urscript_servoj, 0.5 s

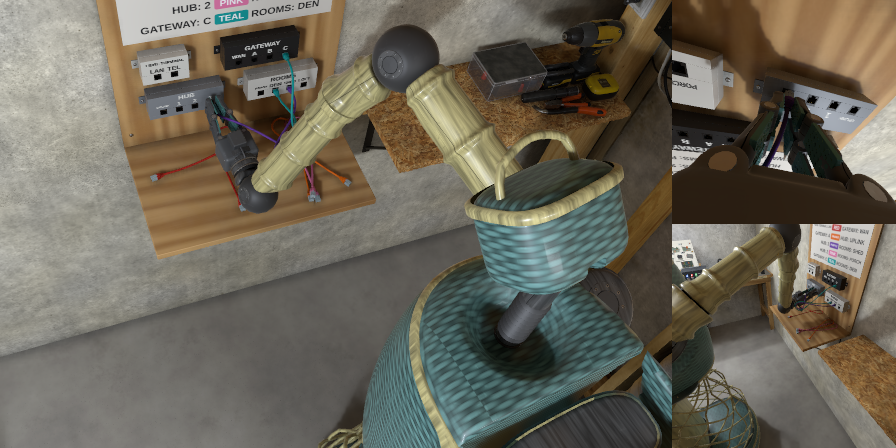R joints 115 -11 28 98 15 90 -26, 876 119 1050, 98 3 19, -3 100 -1, 12. Torso joints 693. Base. Camera -175 522 2260, 45 -35 -82, -46 -88 12
servoj([2.0045, -0.1962, 0.4909, 1.7190, 0.2583, 1.5730, -0.4474])
rq_move(229)
set_torso([0.693])
set_base([0.000, 0.000, 0.0000])

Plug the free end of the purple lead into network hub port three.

servoj([2.0107, -0.1880, 0.4857, 1.7225, 0.2483, 1.5695, -0.4387])
rq_move(255)
set_base([0.000, 0.000, -0.0004])
